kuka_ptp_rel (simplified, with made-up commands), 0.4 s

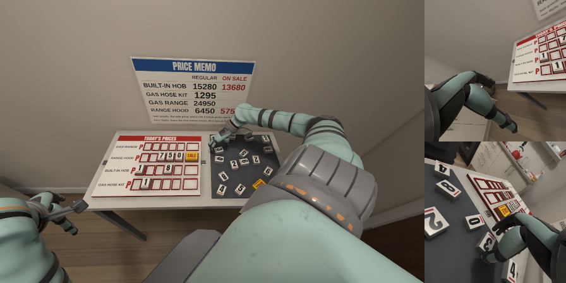R joints 1 72 -17 88 128 -65 -59, 358 -446 38, 0 0 -100, 48 88 0, 48, tips 12 9 105, 18 70 105, 3 70 105. L joints 26 -7 -20 130 57 -164 91, 396 82 218, 0 0 -100, -100 0 0, 81, tips 13 10 103, 18 -89 104, 3 -90 105. Torso joints 305. Base. Head -47 47. Camera 80 -61 631, 42 -50 -76, -73 -69 5

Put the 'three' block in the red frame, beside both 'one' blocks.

R: PTP_REL {A1 0.49, A2 -1.84, A3 -0.73, A4 -1.77, A5 -0.98, A6 0.13, A7 -1.31}
R: GRIP(42.6)
R: SET_thumb({thumb_x -0.1, thumb_y 1.9, thumb_z 0.0})
R: SET_index({index_x 0.0, index_y -2.8, index_z 0.0})
R: SET_middle({middle_x 0.0, middle_y -1.8, middle_z 0.0})
